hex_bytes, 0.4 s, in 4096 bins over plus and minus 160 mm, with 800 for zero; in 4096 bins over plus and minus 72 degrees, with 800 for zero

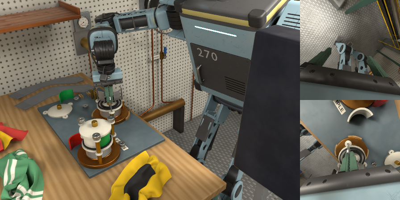R -178 569 981, 0 100 0, -97 0 -25, 2. L 369 779 803, -26 95 15, -88 -30 37, 110. Base. Camera 1487, -1 51 86, 100 3 0

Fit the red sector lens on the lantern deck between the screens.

8008007EC800800800D84800800800800800800000800800800
